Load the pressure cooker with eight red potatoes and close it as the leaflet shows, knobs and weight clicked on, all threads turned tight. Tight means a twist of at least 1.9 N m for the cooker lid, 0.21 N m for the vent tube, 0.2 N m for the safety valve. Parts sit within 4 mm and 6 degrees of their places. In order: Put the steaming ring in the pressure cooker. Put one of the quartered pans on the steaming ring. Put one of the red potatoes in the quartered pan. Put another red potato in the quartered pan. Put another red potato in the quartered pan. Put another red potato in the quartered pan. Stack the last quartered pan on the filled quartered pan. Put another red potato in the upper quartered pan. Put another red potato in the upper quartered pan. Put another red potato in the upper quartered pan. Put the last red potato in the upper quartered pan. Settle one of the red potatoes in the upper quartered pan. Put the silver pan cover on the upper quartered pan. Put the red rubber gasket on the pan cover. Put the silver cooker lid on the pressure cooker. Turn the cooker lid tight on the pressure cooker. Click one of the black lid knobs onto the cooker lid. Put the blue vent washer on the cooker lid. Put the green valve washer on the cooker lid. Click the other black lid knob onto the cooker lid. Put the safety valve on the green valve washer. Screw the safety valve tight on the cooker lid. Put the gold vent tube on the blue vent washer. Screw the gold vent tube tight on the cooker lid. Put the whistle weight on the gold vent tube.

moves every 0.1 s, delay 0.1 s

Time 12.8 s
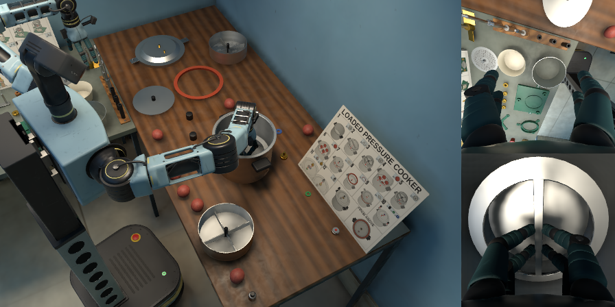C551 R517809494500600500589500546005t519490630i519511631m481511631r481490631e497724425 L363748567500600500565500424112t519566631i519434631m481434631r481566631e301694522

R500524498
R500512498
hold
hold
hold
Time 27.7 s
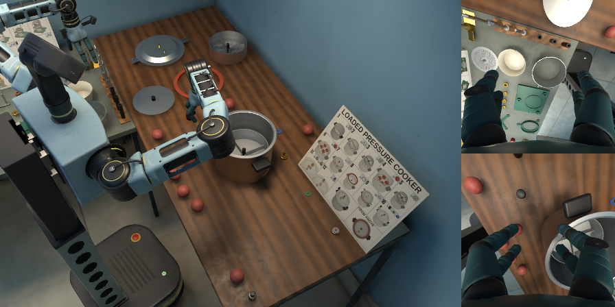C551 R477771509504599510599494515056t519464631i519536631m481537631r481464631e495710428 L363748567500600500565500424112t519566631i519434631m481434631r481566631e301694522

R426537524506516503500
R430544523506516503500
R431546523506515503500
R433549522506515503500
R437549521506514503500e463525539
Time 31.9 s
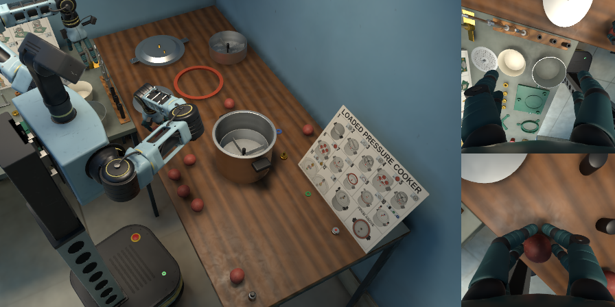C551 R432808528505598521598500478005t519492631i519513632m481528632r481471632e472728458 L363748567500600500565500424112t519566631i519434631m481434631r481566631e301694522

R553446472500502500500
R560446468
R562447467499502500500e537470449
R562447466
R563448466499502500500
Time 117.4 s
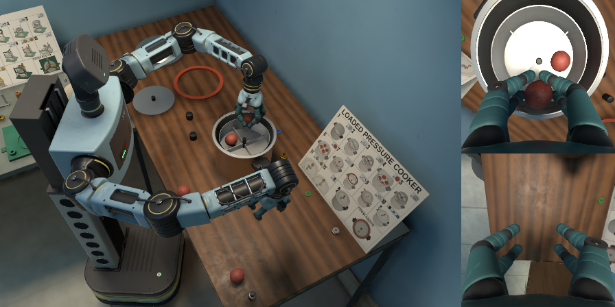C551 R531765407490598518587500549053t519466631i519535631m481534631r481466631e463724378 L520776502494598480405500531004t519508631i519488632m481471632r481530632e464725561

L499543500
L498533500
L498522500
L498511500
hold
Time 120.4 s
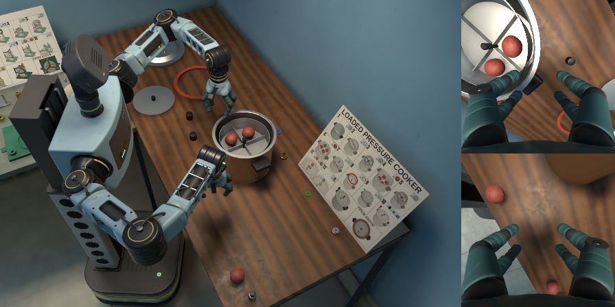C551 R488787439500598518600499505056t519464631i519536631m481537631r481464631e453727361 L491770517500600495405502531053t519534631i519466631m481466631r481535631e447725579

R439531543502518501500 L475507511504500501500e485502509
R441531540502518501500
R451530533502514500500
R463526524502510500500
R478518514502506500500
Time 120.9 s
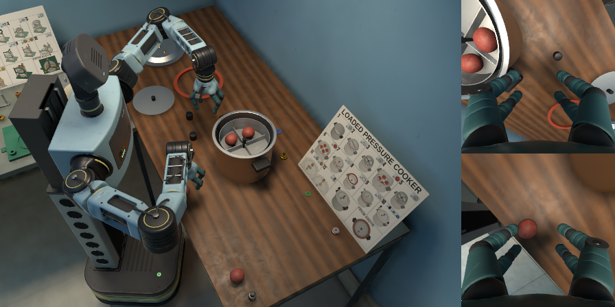C551 R465800455505598519598499481056t519464631i519536631m481537631r481464631e460729369 L483772521500600499405500531053t519534631i519466631m481466631r481535631e439726584

hold
hold
hold
hold
R499501500
R499504500
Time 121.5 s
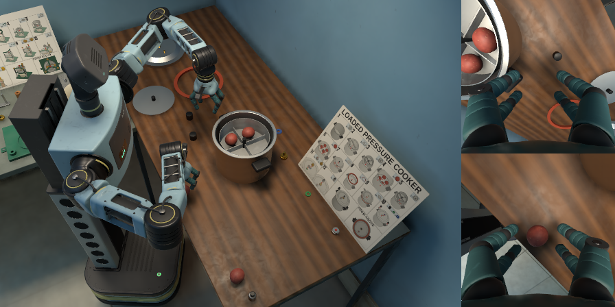C551 R462804458505598520597500477056t519464631i519536631m481537631r481464631e462731373 L483772521500600499405500531053t519534631i519466631m481466631r481535631e439726584

R499515502
R500526504e506511510
R500530505
R501526504
R500516503
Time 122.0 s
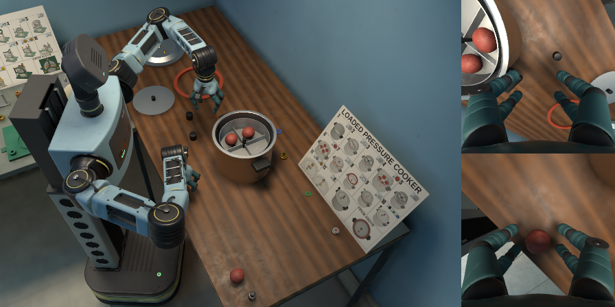C551 R462810459505598520597500478056t519464631i519536631m481537631r481464631e464734375 L483772521500600499405500531053t519534631i519466631m481466631r481535631e439726584

hold
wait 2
R499500499
hold
hold
Rt500508500i500492500m500492500r500508500
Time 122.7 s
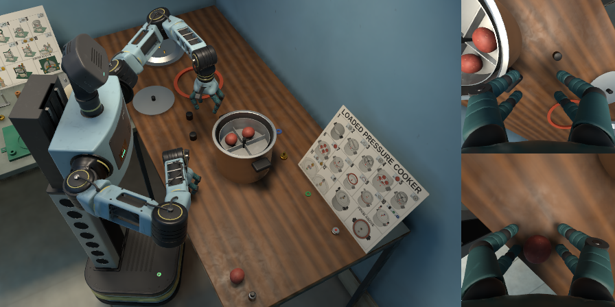C551 R462815460505598520597500477056t519464631i519536631m481537631r481464631e465736377 L483772521500600499405500531053t519534631i519466631m481466631r481535631e439726584

Rt500512502i500494502m500490500r500510500
Rm500490500
Rt500511502i500495502m500492500r500508500
Rt500513499i500493501m500490499r500510499
Rt500514498i500492500m500489498
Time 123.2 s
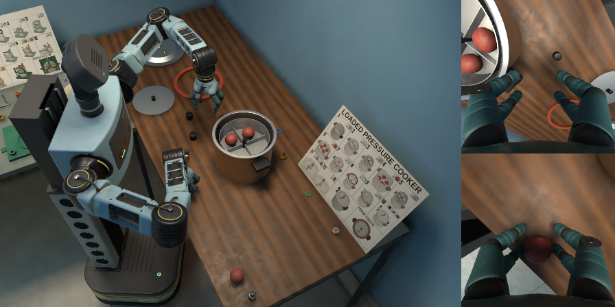C551 R462815460505598520597500477035t519478633i519529633m481529632r481471632e465736377 L483772521500600499405500531053t519534631i519466631m481466631r481535631e439726584

Rt500512498i500491500
Ri500491499
Ri500491499
Ri500491499
hold
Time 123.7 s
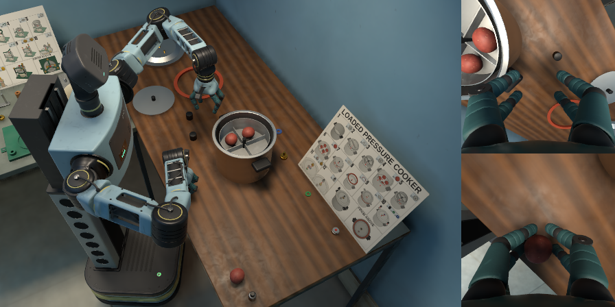C551 R462815460505598520597500477009t519492631i519517633m481529632r481471632e465736377 L483772521500600499405500531053t519534631i519466631m481466631r481535631e439726584

hold
hold
R499494499
R499486500
R502474501
R506463503
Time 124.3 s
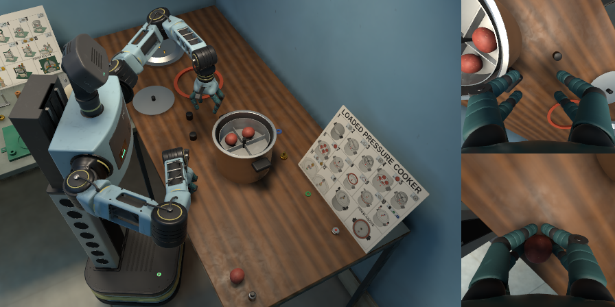C551 R462813460505598520597500477004t519492631i519512632m481529632r481471632e464736376 L483772521500600499405500531053t519534631i519466631m481466631r481535631e439726584

R513454506
R519448510500501500500e498475504
R524446512e499475508
R526445514500502500500e500476511
R527444515e501480514
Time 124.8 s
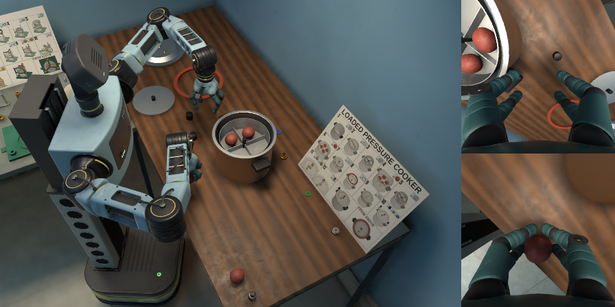C551 R468795463505598520597499477003t519492631i519512632m481529632r481471632e463727377 L483772521500600499405500531053t519534631i519466631m481466631r481535631e439726584

R529444515e501480516
R535446517500502500500
R543451521 L499499499
R554462527500503500500
R563475532500503500500
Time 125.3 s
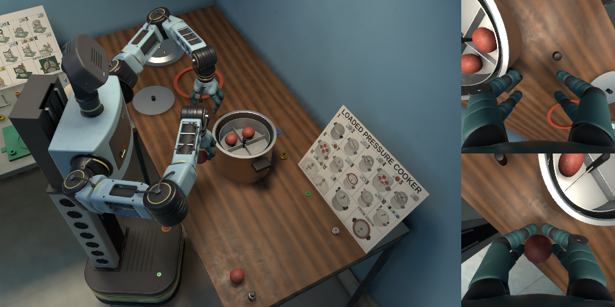C551 R482773470505598520597500474003t519492631i519512632m481529632r481471632e464719384 L483772521500600499405500531053t519534631i519466631m481466631r481535631e439726584

R566486533500503499500
R563493531501503498500e508504554
R553497525501503498500
R541500519
R524501511
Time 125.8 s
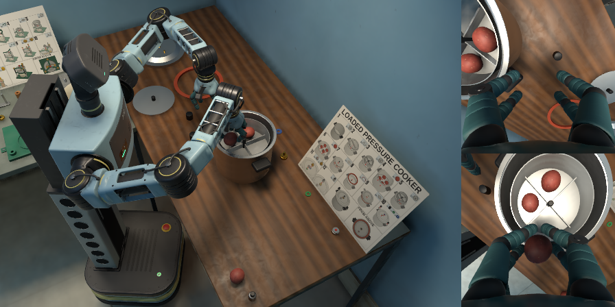C551 R508766483505598519596501471003t519492631i519512632m481529632r481471632e468719405 L483772521500600499405500531053t519534631i519466631m481466631r481535631e439726584

R511502505500501498500
R503501500
hold
hold
hold
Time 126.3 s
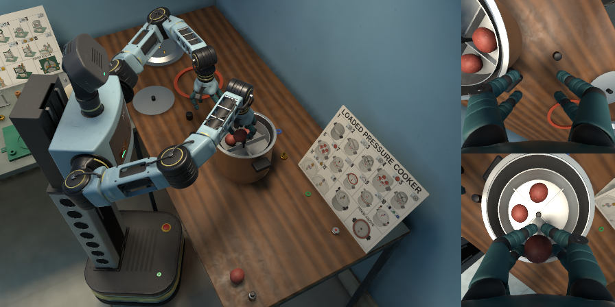C551 R514766486506598520595500470003t519492631i519512632m481529632r481471632e468721411 L483772521500600499405500531053t519534631i519466631m481466631r481535631e439726584

hold
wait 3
R499514498
R499529498
R499544498
R499549499e504520496
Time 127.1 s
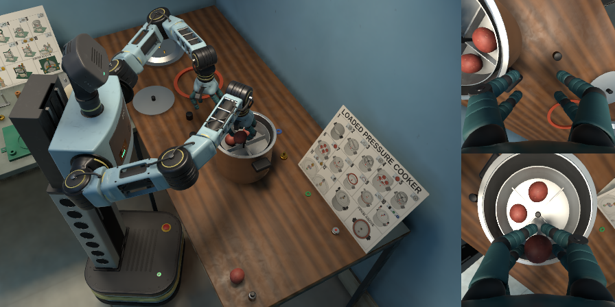C551 R514770485507598519595500470003t519492631i519512632m481529632r481471632e469722410 L483772521500600499405500531053t519534631i519466631m481466631r481535631e439726584

R499548499
R498542499
R498532499
R499521498
R499511498
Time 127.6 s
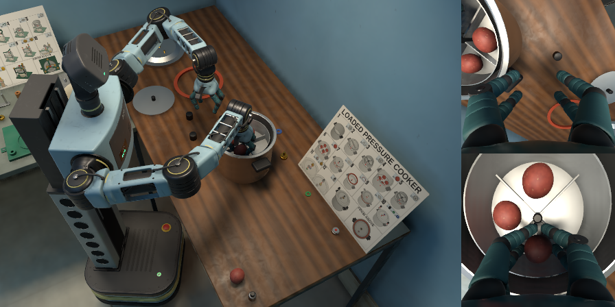C551 R514789486506598519595500470003t519492631i519512632m481529632r481471632e471730409 L483772521500600499405500531053t519534631i519466631m481466631r481535631e439726584

hold
R498501499
Ri500494499
Ri500492498
Ri500491497
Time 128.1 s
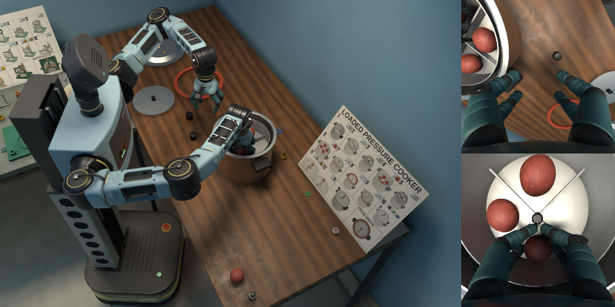C551 R514791485507598520595500469002t519492631i519510632m481528632r481471632e471732409 L483772521500600499405500531053t519534631i519466631m481466631r481535631e439726584

Ri500498499m500510500r500490500
Ri500501500m500511500r500489500
Ri500502500m500512500r500488500
Rm500505500r500495500
Ri500501500m500499500r500501500
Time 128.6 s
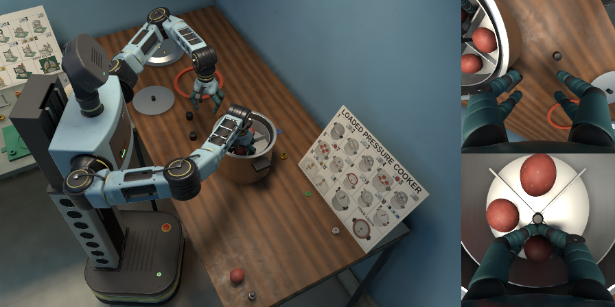C551 R514792485506598519595500470000t519492631i519507631m481537632r481462632e471732409 L483772521500600499405500531053t519534631i519466631m481466631r481535631e439726584

Rt500501499m500495500r500505500
Rm500493500r500506500
Rm500496500r500503500
Rt500499500m500500499r500500499
Rm500503499
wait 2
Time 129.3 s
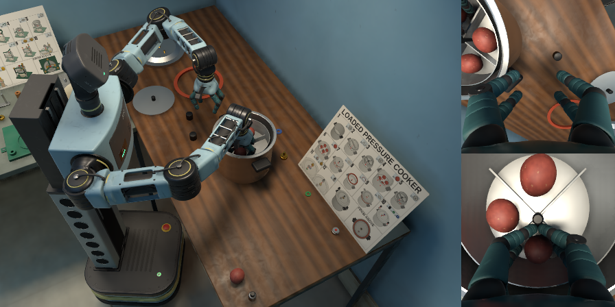C551 R514792485506598519595500470000t519492631i519508631m481534631r481465631e471732409 L483772521500600499405500531053t519534631i519466631m481466631r481535631e439726584

hold
R499482499t500479500i500522500m500495500r500506500
R499464499t500474500i500527500m500499500r500501500
R499447498t500478500
R498442494e495474500
R498453478500499500500e495476484
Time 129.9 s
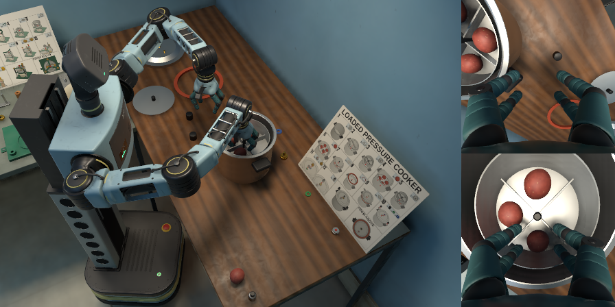C551 R514780485507598520595500469048t519467631i519532631m481534631r481467631e470728409 L483772521500600499405500531053t519534631i519466631m481466631r481535631e439726584

R497468458500497500500
R497484437500496500500
R496494422500495501500
R496501415500494501500
R495507414499494501500e479508432
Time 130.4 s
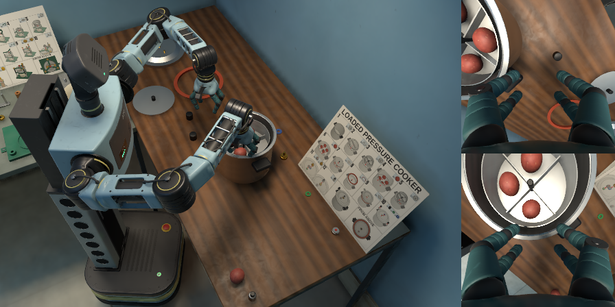C551 R513769465506598520596499474053t519466631i519535631m481534631r481466631e468722393 L483772521500600499405500531053t519534631i519466631m481466631r481535631e439726584

R495516415499494501500e475510437
R495523417499494501500
R495529418499494501500
R495532418499494501500
R496533418499494501500
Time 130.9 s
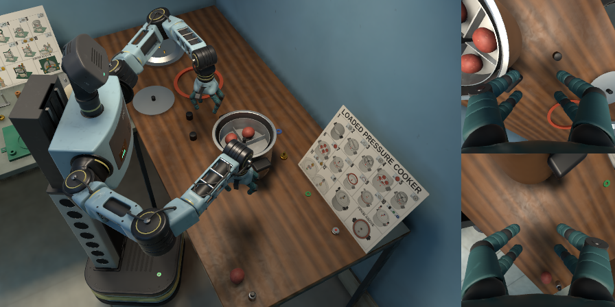C551 R512777431505598521598499482053t519466631i519535631m481534631r481466631e457727366 L483772521500600499405500531053t519534631i519466631m481466631r481535631e439726584

R496534419499495501500e466517463
R496534419499495501500
R495533420499495500500
R495534421499494500500
R495534425499495500500
